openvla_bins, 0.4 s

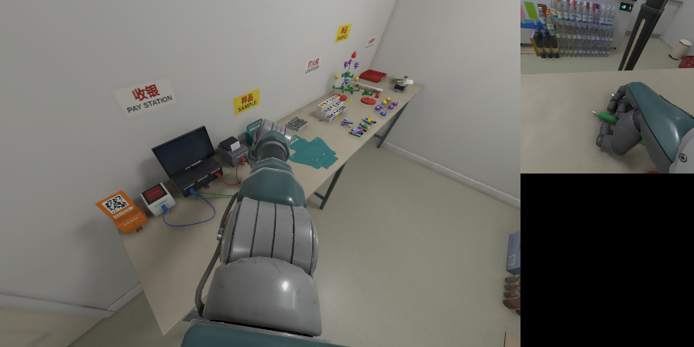R 78 99 891, 40 56 73, 18 73 -66, 12, tips 17 28 106, 18 66 107, 6 43 74, -10 40 66, -21 39 60. Base. Head -83 48. Camera 1544, 0 -67 -74

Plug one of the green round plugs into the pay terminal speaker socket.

128 130 131 128 128 128 32 128 128 129 128 128 128 128 128 128 128 128 128 128 128 128 128 128 128 128 128
